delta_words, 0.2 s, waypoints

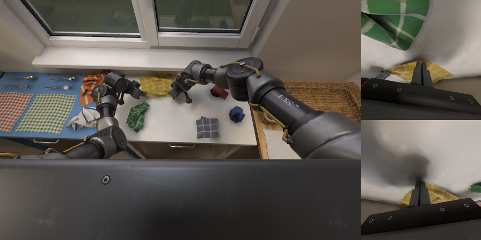R -40 722 521, -32 90 29, -67 1 -75, 2. L -219 704 515, 35 87 35, -70 0 72, 2. Base. Head 0 64. Camera 1538, 0 90 44, 100 0 0

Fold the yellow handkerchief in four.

R right 1 down 5 near 1 tipaway 0 open 1 L down 1 away 1 tipaway 0 open 2 B500500500
